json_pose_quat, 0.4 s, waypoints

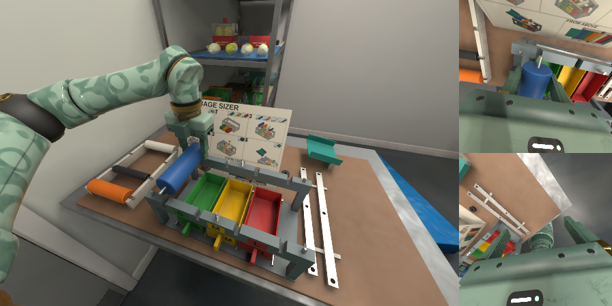R 454 -331 313, 0 0 -100, -50 -87 0, 110. L 490 228 182, 1 0 -100, -5 -100 0, 53. Base. Head 18 39. Camera 193 27 460, 74 24 -63, 31 -95 0
{"right": {"position": [0.454, -0.331, 0.313], "rotation": [0.001, -0.966, 0.259, 0.002], "gripper": 0.110}, "left": {"position": [0.490, 0.228, 0.182], "rotation": [0.000, -1.000, 0.025, -0.004], "gripper": 0.053}, "base": [0.000, 0.000, 0.000], "head": [0.315, 0.679]}

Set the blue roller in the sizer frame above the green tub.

{"right": {"position": [0.453, -0.331, 0.313]}, "left": {"position": [0.490, 0.228, 0.175], "rotation": [0.003, -1.000, 0.025, 0.002], "gripper": 0.043}}
